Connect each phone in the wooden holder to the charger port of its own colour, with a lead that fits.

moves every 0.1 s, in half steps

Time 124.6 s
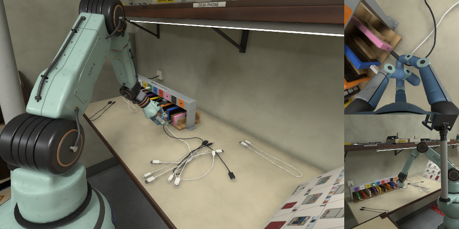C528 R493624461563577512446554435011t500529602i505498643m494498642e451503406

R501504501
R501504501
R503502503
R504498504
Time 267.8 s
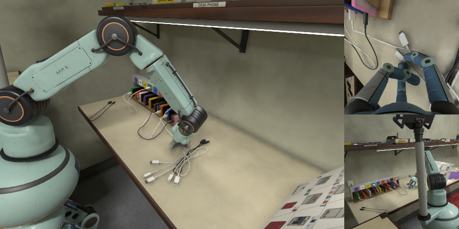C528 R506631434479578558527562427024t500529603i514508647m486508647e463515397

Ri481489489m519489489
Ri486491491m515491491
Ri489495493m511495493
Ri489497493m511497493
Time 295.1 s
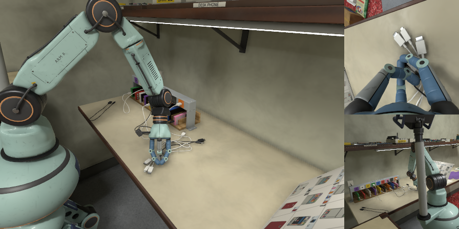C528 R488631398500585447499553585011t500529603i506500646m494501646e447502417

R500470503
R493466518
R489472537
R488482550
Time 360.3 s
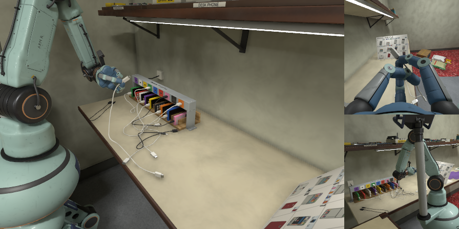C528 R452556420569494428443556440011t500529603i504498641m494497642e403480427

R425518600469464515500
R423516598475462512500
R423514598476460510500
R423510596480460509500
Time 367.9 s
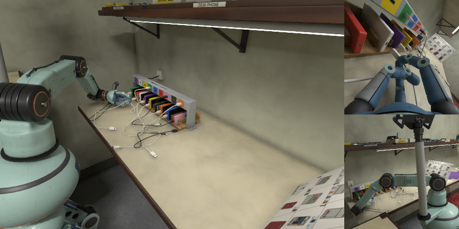C528 R433621531597505477477489403011t500529603i504498641m494497642e381558483

hold
hold
hold
hold
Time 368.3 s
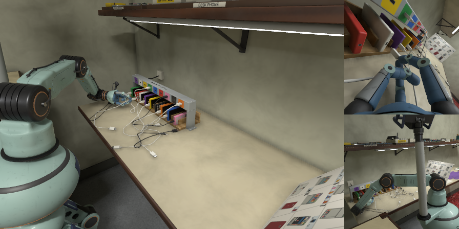C528 R433621531597505477477489403011t500529603i504498641m494497642e381558483

hold
hold
hold
hold
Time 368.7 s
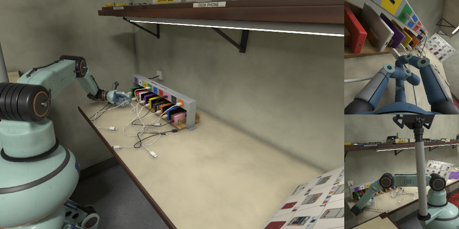C528 R433621531597505477477489403011t500529603i504498641m494497642e381558483

hold
hold
hold
hold
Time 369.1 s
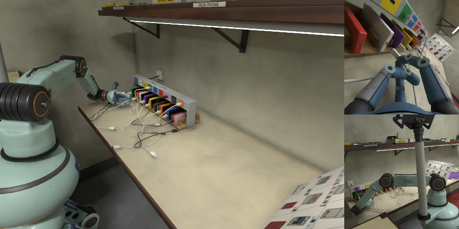C528 R433621531597505477477489403011t500529603i504498641m494497642e381558483

hold
hold
hold
hold
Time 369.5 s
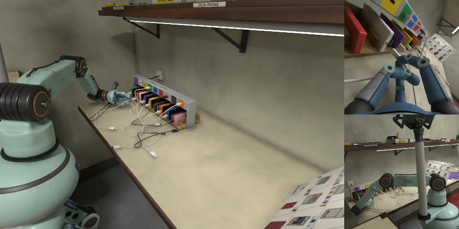C528 R433621531597505477477489403011t500529603i504498641m494497642e381558483

hold
hold
hold
hold
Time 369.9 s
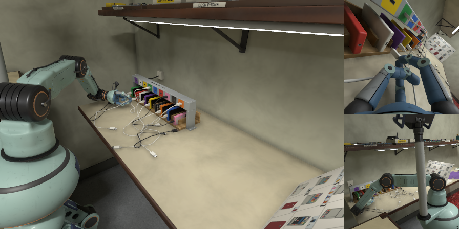C528 R433621531597505477477489403011t500529603i504498641m494497642e381558483

hold
hold
hold
hold
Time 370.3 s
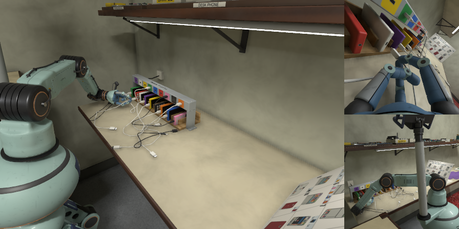C528 R433621531597505477477489403011t500529603i504498641m494497642e381558483

hold
hold
hold
hold
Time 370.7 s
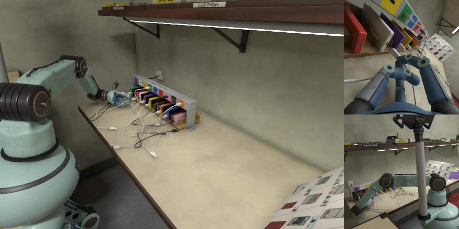C528 R433621531597505477477489403011t500529603i504498641m494497642e381558483

hold
hold
hold
hold
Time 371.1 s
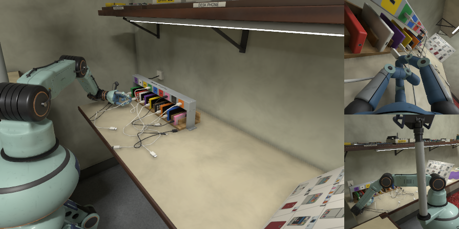C528 R433621531597505477477489403011t500529603i504498641m494497642e381558483

hold
hold
hold
hold
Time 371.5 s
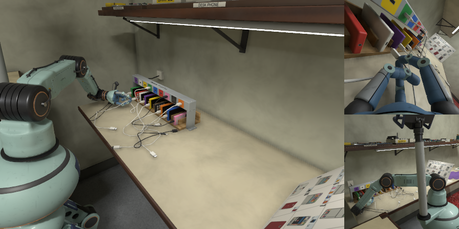C528 R433621531597505477477489403011t500529603i504498641m494497642e381558483

hold
hold
hold
hold
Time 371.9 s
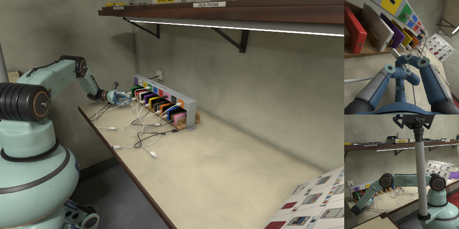C528 R433621531597505477477489403011t500529603i504498641m494497642e381558483

hold
hold
R503500503497500500500
R507498507494500500500
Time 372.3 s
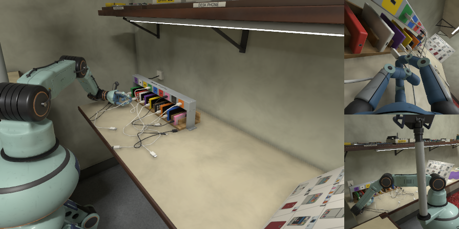C528 R434621532597505477477487403011t500529603i504498641m494497642e381559483

R510498510494502500500
R510498510494502500500
R509498508493500501500
R510498507493500501500
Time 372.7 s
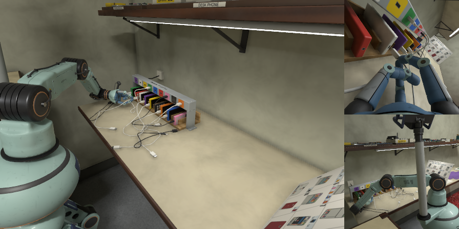C528 R436621533597504475476483404011t500529603i504498641m494497642e382561483

R509502506
R507504501
R506502500
R506502500
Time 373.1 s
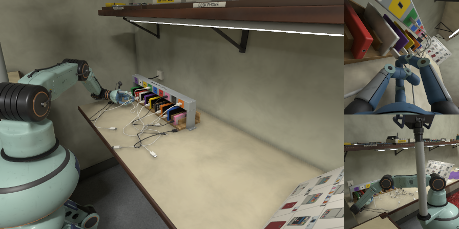C528 R437621534597504475476482405011t500529603i504498641m494497642e383563483

R506502500
R506502500
R504500501
R504500504
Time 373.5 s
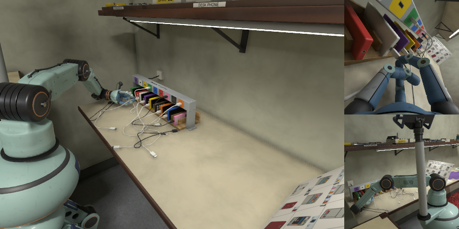C528 R438621534597504475476482405011t500529603i504498641m494497642e384563483

R504500507
R506500508
hold
hold
